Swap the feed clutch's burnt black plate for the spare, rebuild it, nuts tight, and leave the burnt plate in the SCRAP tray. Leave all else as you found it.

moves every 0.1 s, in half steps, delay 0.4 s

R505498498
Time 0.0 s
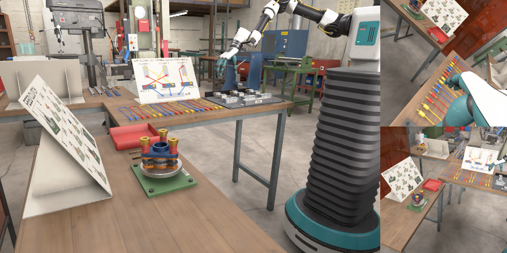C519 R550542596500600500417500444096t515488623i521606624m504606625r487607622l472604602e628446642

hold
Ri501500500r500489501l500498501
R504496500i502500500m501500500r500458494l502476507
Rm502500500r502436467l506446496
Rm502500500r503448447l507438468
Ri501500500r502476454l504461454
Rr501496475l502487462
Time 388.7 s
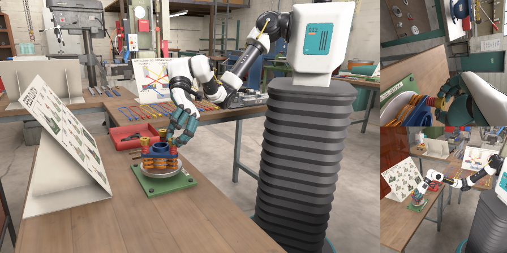C519 R489563403454579459566500425019t515529623i524564625m505564625r490540563l479539557e532552501

R505494498498532499500t506537483r500501497
R504494500500522500500
Rt509538482i497485494r500501498l500501499
hold
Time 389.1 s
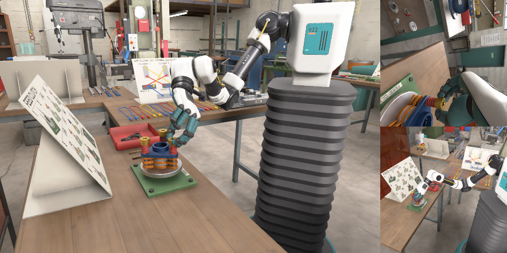C519 R489563403450579464559500420019t514529624i524562625m507563625r490540560l479540554e535554499

hold
R502494501499502502500t511539482r499502499l500501499
R502494501499504502500
R502494501499512502500
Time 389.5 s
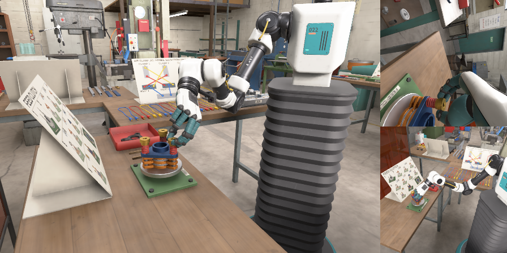C519 R489563402446579471547500412019t511528624i524561624m507563624r490541557l479540552e540556497

R503494499500522500500
R503494499500528500500
R505492498500528500500
R506492500500518500500t512538481
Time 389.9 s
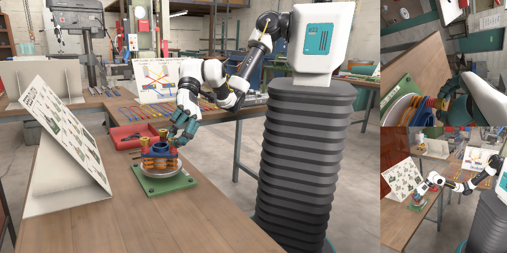C519 R489563402445579471546500411019t512528624i524561624m507563624r490543556l478541551e541557497

hold
Rt514538481
R506492502499502502500
hold
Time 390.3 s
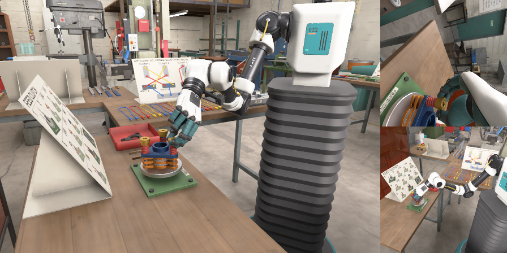C519 R489564402442579481530500405018t511529624i524561624m507563624r490543556l478542551e546558493

hold
R506492500500512500500t515538481i497484494m498481491
R507492498500524500500
R507492498500530500500
R507492498500528500500
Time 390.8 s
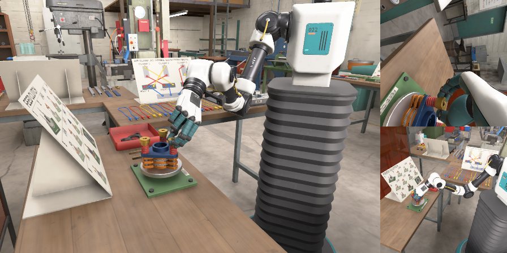C519 R488564402441579482529500404018t511530624i524561624m507563624r490543556l478542551e547558492

R504492500499518502500
R504492500t514539480i497485494m497479490
hold
R504492501498504499500
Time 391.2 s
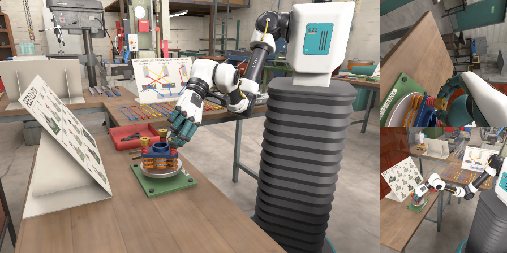C519 R489564402440579489518500402018t513529624i524561624m508563625r490543556l478542551e552559489

hold
Rt514538480m499481490
R504492500500504500500
R505492498500518500500
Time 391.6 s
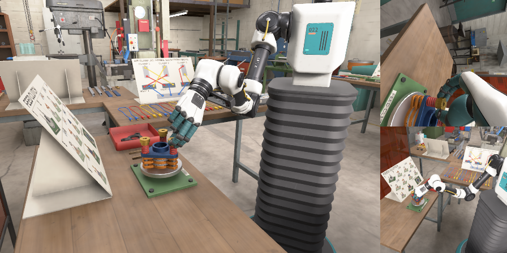C519 R489564402438579494511501401018t513529624i524561624m507563625r490543556l478542551e554559487

R505494498499530502500
R507494498497524501500
hold
Rt515539480m497480491
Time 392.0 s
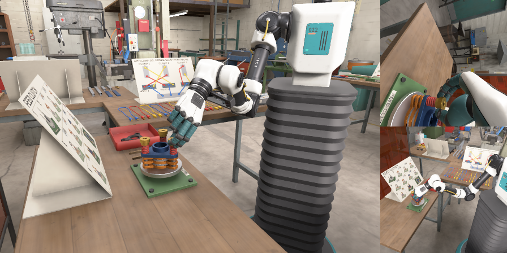C519 R489563402439579494510500401018t514529624i525561624m508563625r490543556l478542551e554558486

R508492501500504500500
hold
hold
Rt513530488i497488496m499486494
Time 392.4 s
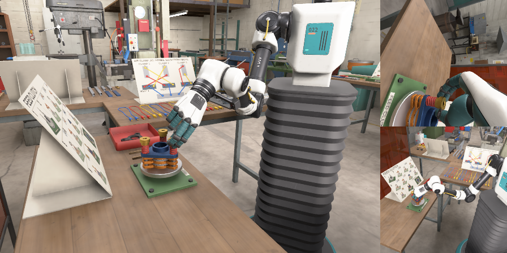C519 R488564402438579502497500400018t514529624i525561624m508563624r490543556l478542551e557558483

Rt505511497i499496499m500495498
Rt500499500i500501500m500501500
Rt500497500i500503500m500503500
Rt501496500i500505500m500505500
Rt502490499i500512500m500511499r500498504l500499504
Rt502491500i499512501m500510500r500499504l500499503
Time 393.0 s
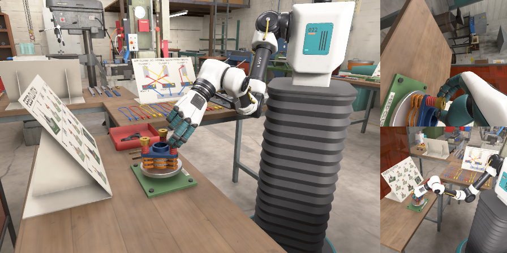C519 R488563402438579502497501400018t513529624i525562624m506562625r490543556l478542551e558558483

Rt501495500i499506500m500506500r500498507l501498506
Rt500500501m500501501r500500504l500500503
R502498501i499498500r500500504l500500503
Rm500499500r500500502l500500502
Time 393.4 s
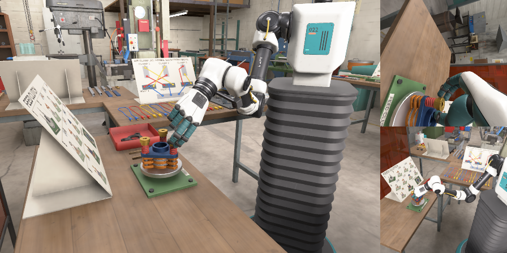C519 R489563402438579502496500400030t514524624i525568625m506569625r490543556l478541551e558558482

Rt500501500r500500502
R504496501500498500500
R503498503500486500500r500500501l501500501
R502498505500472500500r500499501
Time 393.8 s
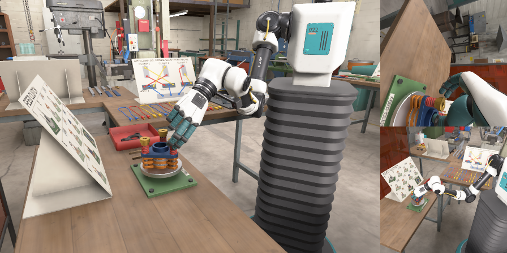C519 R489563402438579503496500400041t515519624i524574625m506575625r490541563l478540557e558558482

R502496507500464500500
R502496507500464500500r500499501l500499501
R502496505500464500500
R503496503498464499500
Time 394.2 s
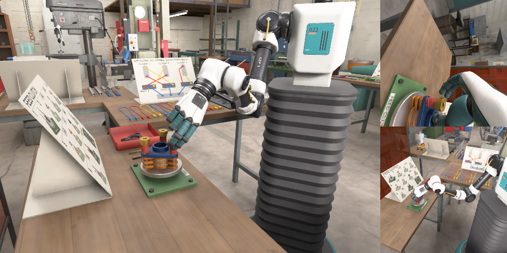C519 R489563402438579499502500400039t515520625i523574625m506574625r490541565l478540559e557558483

R502496505498464499500
R500496504500464500500
R500496504500464500500
R500496504501464498500
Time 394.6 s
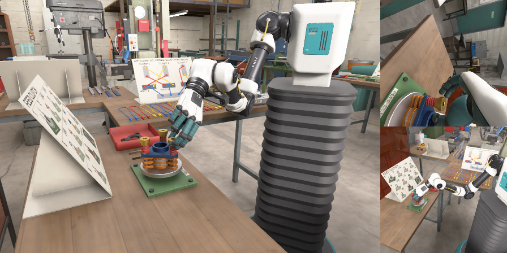C519 R489563402440579483527500404039t515520625i523574625m506574625r490540566l478539560e550559490

R500498506501464498500
R500496504500468500500
R501496503498480499500
hold
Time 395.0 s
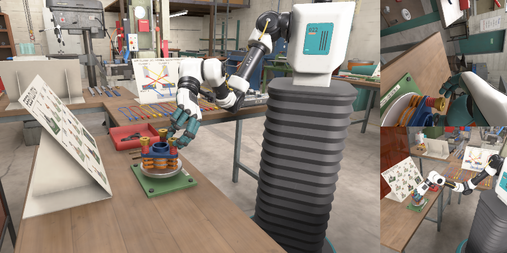C519 R489563403447578469551500414039t515520625i523574625m506574625r490540566l478539560e540556497

R504496501500498500500
hold
hold
R500496500t500505500i500496500m500495500
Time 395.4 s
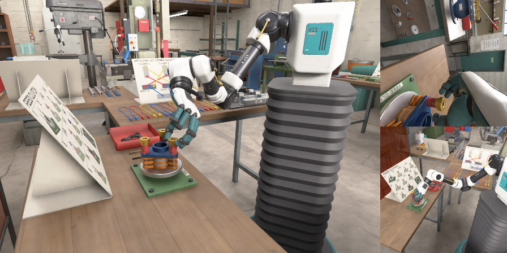C519 R489563403454579459566500425039t515520625i523574625m506574625r490540566l478539560e533553501

hold
Rt500505500i500496500
Rt500505500i500496500m500495500
Rt500505500i500496500m500495500
Rt500505500i500496500m500495500
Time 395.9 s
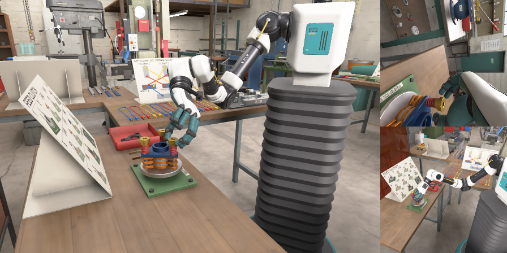C519 R489563403454579459566500425035t515522625i523572625m506571625r490540566l478539560e532553501

Rt500500499i500496500m500495500
Rt500499500i500495500m500501500
Rt500508498i500497499m500496498
R502494501t502526492i499491497m499489495r500501498l501501498
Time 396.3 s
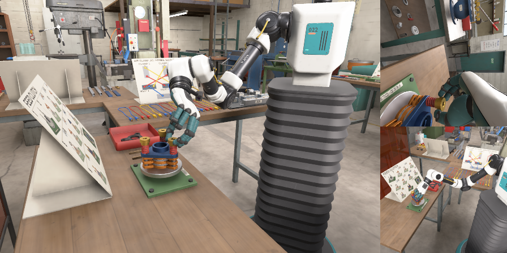C519 R489563403454579459566500425024t515527625i523567625m506566625r490540566l478539560e532552501

Rt504539484i498485494m499482492r500500497
Rt503531488i498487496m499486494l501501497
R504494500i498486495m500485494r500500497l501500497
Rt504533486i497484495m499483493r500500497
R504494500500502500500t505538482i497481493m499480491r500500497l500500498
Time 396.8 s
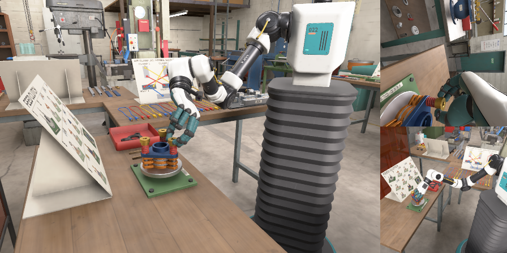C519 R489563403454579459566500425020t515529624i524564625m506564625r490540565l479539559e532552501

R505494498498514499500t505540480i496481492m499479490r500500497l500500498
R505494498498526499500m500480490l500500498
R508492497500532500500r500501497l500501498
R506492496500532500500
R503492497499522502500t509541479i498483493r500501498l500501498
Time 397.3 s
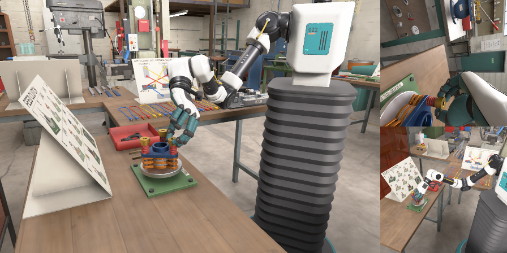C519 R489563403454579460566500425019t515530624i524563625m505564625r490540561l479540555e532553501

hold
R502490501
Rt511542478i497484494r500501499l500501499
R504490501498504499500
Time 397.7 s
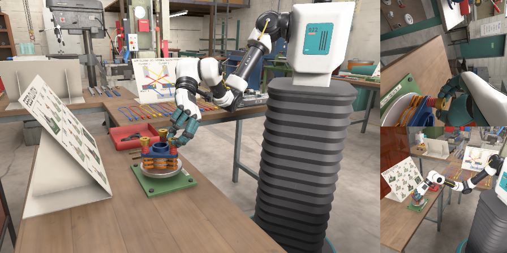C519 R489563403447579470550500414019t512529624i523562624m506563624r490541558l478540553e539556497

R504492500498514499500
R505492498499522502500r499502499
R505490498499528502500
R505490498500528500500
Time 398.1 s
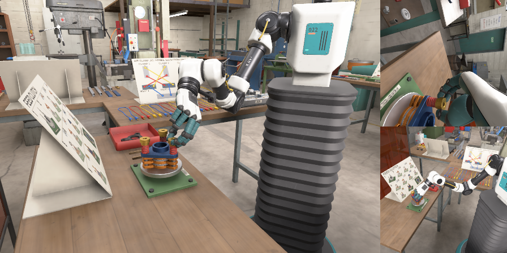C519 R489563403446579471547500412018t512529624i524561624m506564624r490541557l478541551e541556497

R505490498500518500500
Rt514541479
hold
hold
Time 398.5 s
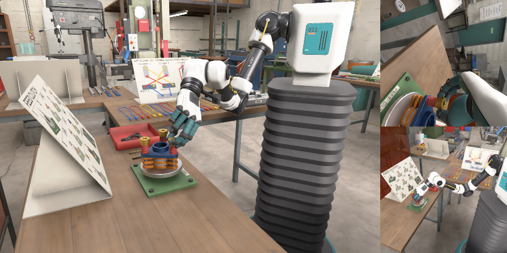C519 R489564403443579478536500407017t511530624i524562624m506564624r490543556l478542551e545558494

R506490500499514502500
R507490498499524502500t515542478
R507490498499530502500
R505490498499528502500
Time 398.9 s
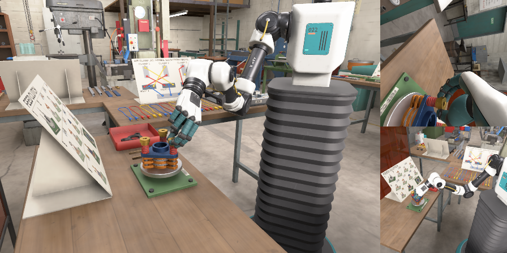C519 R489564402442579482530500405017t511530624i524561624m506563624r490543556l478542551e547558492

R503490497499520502500
hold
Rt515542477
hold
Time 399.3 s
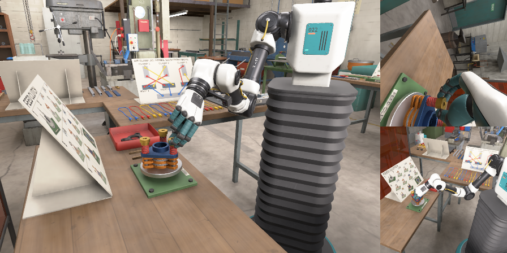C519 R489564402439579490516500401018t512530624i524561624m506564625r490543556l478542551e552559489

hold
R504490500498512499500
R505490498498522499500
R505490498499528502500t516542477i496483493
R505490498499526502500
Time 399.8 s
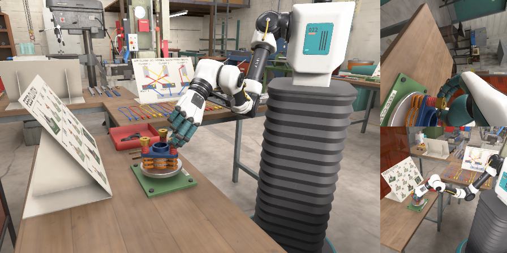C519 R489564402439579494511500401017t512530624i524561624m506564625r490543556l478542551e554559487

R503490497499518502500
hold
R506490500
Rt517542477
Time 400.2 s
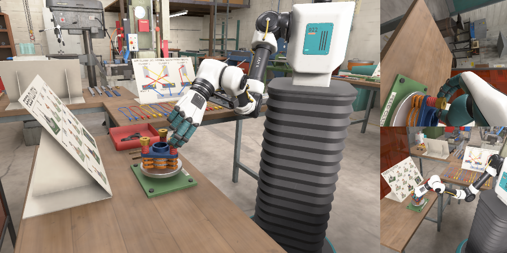C519 R489564402439579500500500400017t512530624i525561624m506564625r490543556l478542551e557558484

R506490500500506500500
R507490498500518500500
R508490497497530501500
R508490497497526501500t518543476i496482493
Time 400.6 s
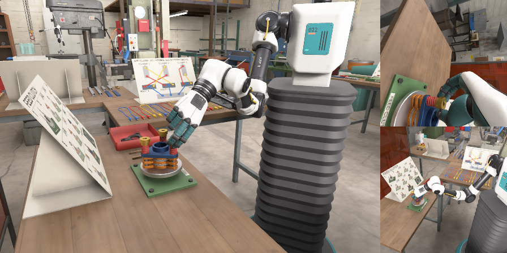C519 R488564402439579504494500400017t512530624i524561624m506563624r490543556l478542551e559558482

hold
hold
Rt504537480m499479490
Rt493510495i498484494m499481491
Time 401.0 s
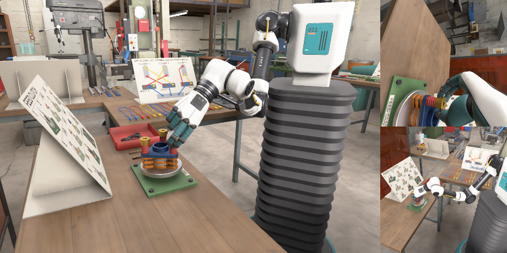C519 R489564402440579511482500402018t516530624i524561624m506564625r490543556l478542551e561557480

Rt491499503i500491497m499490495r500499502l500499501
Rt488478511i501504501m500504500r500497504l501497503
Rt486464512i502515502m501515501r500499506l501498507
R502496511t486462512i502516502m501516501r500499505l501499505
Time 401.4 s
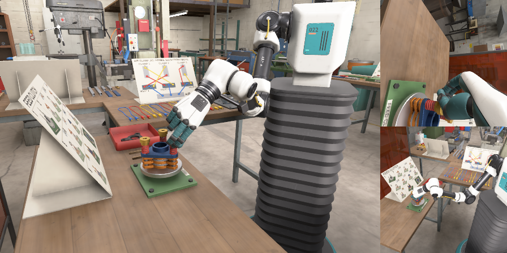C519 R489563400440579512479500402000t531561610i521557623m507557623r490543556l478542551e562556478

Rt487463509m501513501l500500503
Rt485462507m501505500r500500502l500500502
Rt483460506i500501500r500500502
R490506515t481457505m500499500r500500502
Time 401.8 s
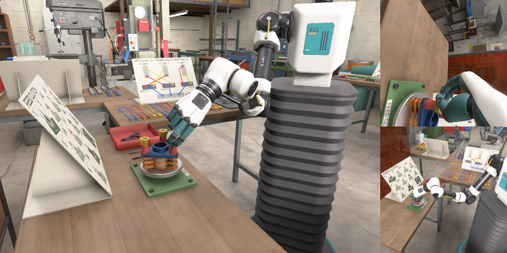C519 R490562401440579512479499402001t528550616i523566625m506566625r490541561l479539555e562556478

Rt479456503r500500502l501500502
Rt477456502
Rt491490499r500499501
Rt505515502r500499501
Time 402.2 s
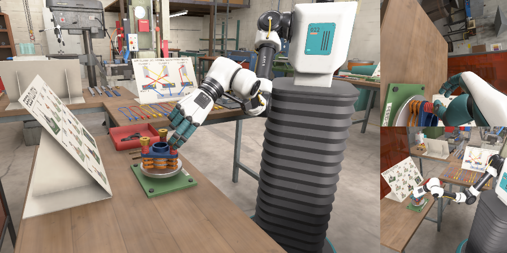C519 R491562399440580511479498402020t526539619i524574626m507575625r490541564l478539558e562556477

Rt509520502
Rt508515501
hold
hold
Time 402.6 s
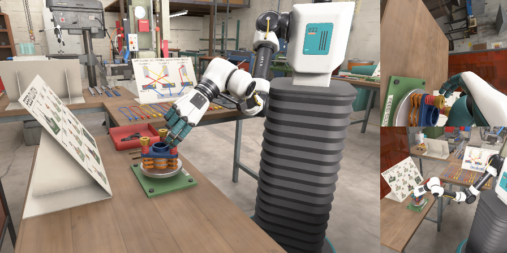C519 R488563403440579513478499402058t506501623i524574626m507574625r490541565l479539560e561557479

hold
hold
hold
hold
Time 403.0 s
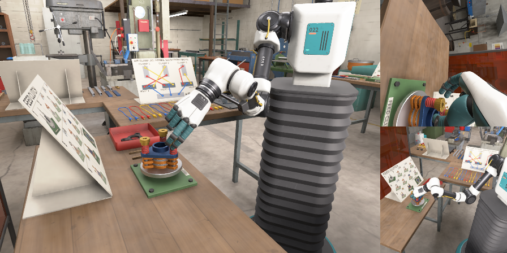C519 R489563402440579513479500402040t515519624i524574626m507574625r490540566l479539560e562556478

hold
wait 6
R502490501
R502484501
R504480501
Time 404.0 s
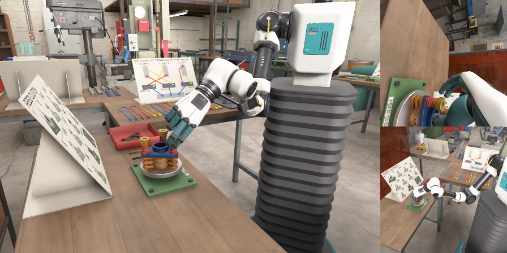C519 R489563402440579513479500402040t515519624i524574626m507574625r490540566l479539560e562556478

R504480501
R504480501
R502480501
R502482501
R502482501
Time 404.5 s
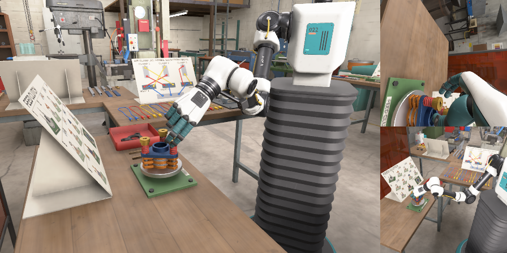C519 R489561402440579513479500402040t515519624i524574626m507574625r490540566l479539560e561556477

hold
R504492501
hold
hold
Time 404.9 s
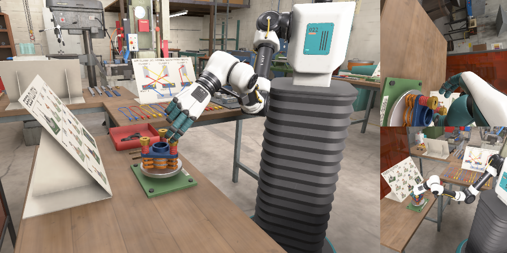C519 R489558402440579513479500402040t515519624i524574626m507574625r490540566l479539560e561555476

R503498503500486500500
R502498505500470500500
R502498507500462500500
R502496505500462500500
R502498505500462500500
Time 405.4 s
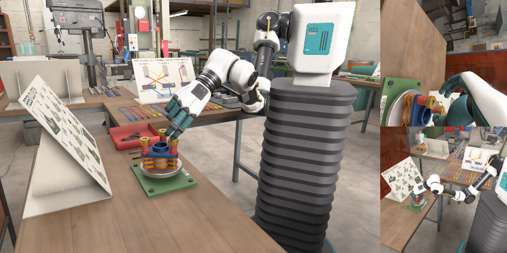C519 R489557402440579513479500402040t515519624i524574626m507574625r490540566l479539560e561555476

R502496505500462500500
R502498505500462500500
R500498504500462500500
R500498504500462500500
